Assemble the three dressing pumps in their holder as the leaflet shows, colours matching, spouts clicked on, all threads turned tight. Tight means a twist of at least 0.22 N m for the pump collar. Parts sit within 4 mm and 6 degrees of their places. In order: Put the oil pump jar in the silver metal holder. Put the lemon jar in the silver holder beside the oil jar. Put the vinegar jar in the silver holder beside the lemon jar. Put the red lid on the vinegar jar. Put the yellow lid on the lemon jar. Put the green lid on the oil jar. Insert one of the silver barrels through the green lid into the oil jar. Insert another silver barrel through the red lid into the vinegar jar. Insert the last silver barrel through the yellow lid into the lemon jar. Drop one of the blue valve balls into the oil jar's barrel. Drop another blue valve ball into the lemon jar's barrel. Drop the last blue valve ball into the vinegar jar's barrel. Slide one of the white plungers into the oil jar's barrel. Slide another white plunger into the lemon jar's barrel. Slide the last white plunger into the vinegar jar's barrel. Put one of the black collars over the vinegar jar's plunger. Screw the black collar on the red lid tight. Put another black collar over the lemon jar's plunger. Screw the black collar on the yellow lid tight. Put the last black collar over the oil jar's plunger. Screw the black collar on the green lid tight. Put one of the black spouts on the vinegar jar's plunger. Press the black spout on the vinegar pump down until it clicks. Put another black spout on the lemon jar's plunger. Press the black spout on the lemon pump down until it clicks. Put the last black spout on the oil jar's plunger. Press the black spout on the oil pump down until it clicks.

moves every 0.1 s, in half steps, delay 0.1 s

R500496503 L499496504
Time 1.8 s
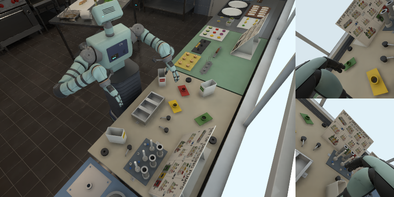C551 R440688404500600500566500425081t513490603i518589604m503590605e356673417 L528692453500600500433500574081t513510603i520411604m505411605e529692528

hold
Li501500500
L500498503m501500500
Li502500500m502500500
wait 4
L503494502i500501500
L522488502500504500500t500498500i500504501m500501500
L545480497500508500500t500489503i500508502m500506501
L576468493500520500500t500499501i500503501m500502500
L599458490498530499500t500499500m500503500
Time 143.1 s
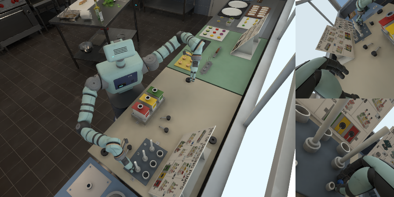C551 R458750323500600500564500423008t513527605i520548607m506549606e381723379 L562692450500600500514500599046t513490604i520432606m505432605e554670541

Rt501512496m499496498
Rt501509498i499497499m500497499
R497492501
R497472501t501507498i499496499
R497446501
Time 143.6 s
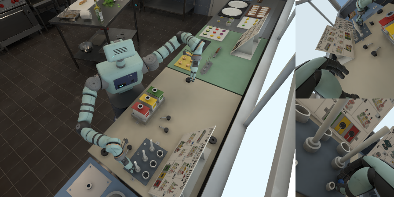C551 R457749323500600500564500423007t513529605i520548606m506549605e381722379 L562692450500600500514500599046t513490604i520432606m505432605e554670541

R499420502
R498404504
R498392506t501508497i499495498m499496498
R498384506t501509497
R499380506
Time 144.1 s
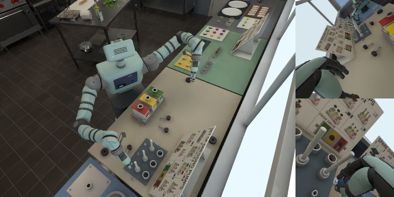C551 R457724323500600499564499423007t513529604i520548605m505549605e384707375 L562692450500600500514500599046t513490604i520432606m505432605e554670541

R499380506
R499382508
R499382513
R500382515
R501382518
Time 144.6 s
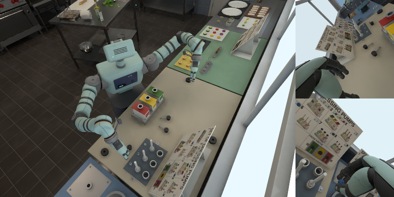C551 R458692325500600500564500423007t513529604i520547605m505549605e391687375 L562692450500600500514500599046t513490604i520432606m505432605e554670541

R501384524
R502388531
R505392545497502501500
R506404561
R510430583
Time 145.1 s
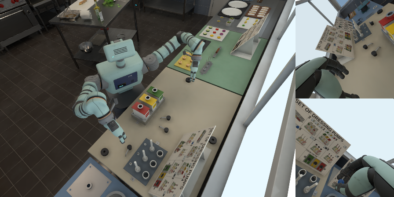C551 R459661334500600499563500423007t513529604i520547605m505549605e399666381 L562692450500600500514500599046t513490604i520432606m505432605e554670541

R513460601
R514484610t501510497i498495498m500496498
R514498615503502499500t501511497i498494498m500495498
R514510615e484484506
R515520613e491484507
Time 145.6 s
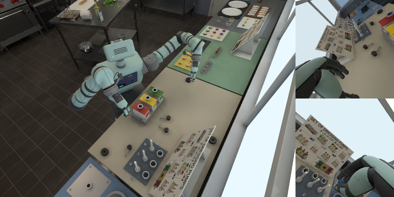C551 R464654363500600498562498422006t513529604i520548605m505549605e394660384 L562692450500600500514500599046t513490604i520432606m505432605e554670541

R515536608e491486507
R512552603504502500500e492494503
R511568592e501504498
R511580581e505512493
R510592569e513520490
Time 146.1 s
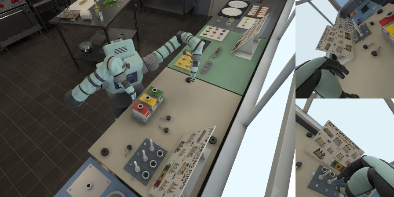C551 R469669391500600499561499421006t513529604i520548605m505549605e392658385 L562692450500600500514500599046t513490604i520432606m505432605e554670541

R506596561502500501500e514526487
R506600557e520532484
R506602553e529538484
R505600545503500499500
R502592540
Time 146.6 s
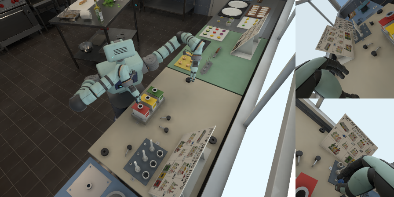C551 R472697407500600499561499421006t513529604i520548605m505549605e399666381 L562692450500600500514500599046t513490604i520432606m505432605e554670541

R500578535
R501562529e531534494
R500546520
R499532513
R497516507
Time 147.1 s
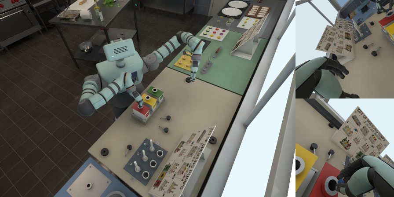C551 R473714414500600499561499421006t513529604i520548605m505549605e405672380 L562692450500600500514500599046t513490604i520432606m505432605e554670541

hold
hold
hold
R500498500t500505498i499497499m500498499
R502498501t500501500i500499500m500499500
Rt500499500i500501500m500501500
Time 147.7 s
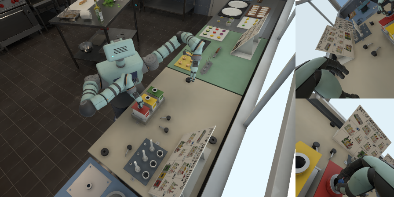C551 R473717415500600500561500421007t513529604i520548605m505549605e406673380 L562692450500600500514500599046t513490604i520432606m505432605e554670541

R497494501t500499500i500502500m500502500
Rt500498500i500503500m500503500
R497494501t500497500i500503500m500503500
Rt500495500i500507500m500506500
Rm500504500
